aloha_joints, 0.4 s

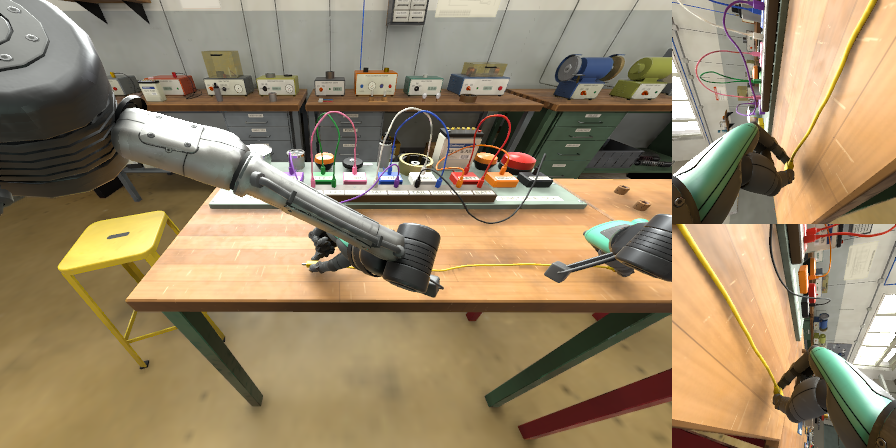R joints 121 96 -117 121 25 -76 32, 470 -541 887, -8 -71 -70, 98 -16 6, 1, tips 15 34 124, 16 56 126, 6 44 68, -9 40 60, -21 40 54. L joints 128 0 -119 105 71 -102 84, 478 39 886, 5 71 -71, -100 1 -6, 0, tips 14 -36 125, 16 -58 126, 7 -44 68, -10 -40 61, -21 -40 55. Torso joints 171. Base. Head 0 27. Camera 189 0 1223, 77 0 -64, 0 -100 0
[2.238, 0.008, -2.079, 1.830, 1.245, -1.776, 1.471, 0.00, 0.014, -0.036, 0.125, 0.016, -0.058, 0.126, 0.007, -0.044, 0.068, -0.010, -0.040, 0.061, -0.021, -0.040, 0.055, 2.110, 1.669, -2.034, 2.117, 0.442, -1.331, 0.566, 0.01, 0.015, 0.034, 0.124, 0.016, 0.056, 0.126, 0.006, 0.044, 0.068, -0.009, 0.040, 0.060, -0.021, 0.040, 0.054, 0.171, 0.000, 0.000, 0.000, 0.001, 0.471]

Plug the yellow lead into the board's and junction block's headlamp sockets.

[2.252, 0.017, -2.063, 1.834, 1.254, -1.787, 1.457, 0.00, 0.015, -0.042, 0.124, 0.017, -0.053, 0.125, 0.007, -0.044, 0.068, -0.011, -0.041, 0.059, -0.021, -0.040, 0.054, 2.118, 1.671, -2.012, 2.121, 0.462, -1.345, 0.542, 0.00, 0.016, 0.039, 0.123, 0.017, 0.051, 0.124, 0.006, 0.044, 0.066, -0.010, 0.041, 0.059, -0.021, 0.041, 0.053, 0.171, 0.000, 0.000, 0.000, 0.000, 0.471]
